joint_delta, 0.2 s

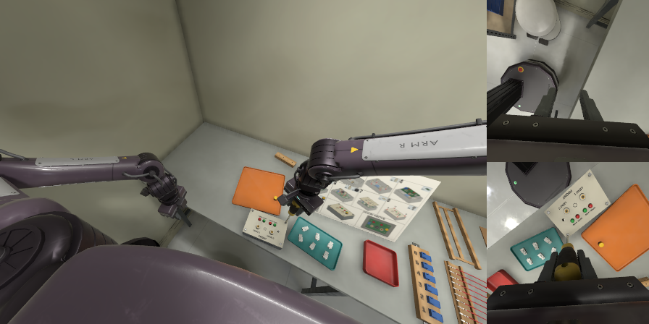R joints 116 14 -132 110 -48 13 -142, 416 -60 206, 0 1 -100, 59 81 1, 33. L joints 85 87 -122 121 -57 -18 35, 292 365 103, 0 0 -100, 99 12 0, 42. Torso joints 829. Base. Head 20 50. Camera 127 28 755, 60 22 -77, 34 -94 0

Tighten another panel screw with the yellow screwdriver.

R494493492494509497465468 L500499500500500500501500 B500500500
